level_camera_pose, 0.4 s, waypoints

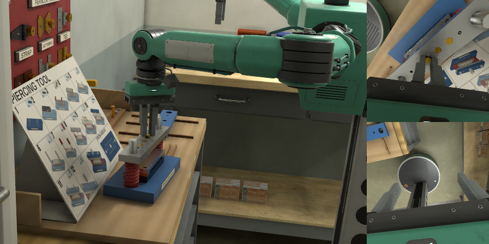R 140 225 1873, 0 100 -1, 16 1 99, 110. L -59 423 1219, 0 100 -2, -92 -1 -39, 10. Base. Camera 566, 2 31 95, 100 -6 0
R535556718500600499516501599110 L485606555500600498408499461010 B500500500

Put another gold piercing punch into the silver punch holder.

L485608555500600498408499461000
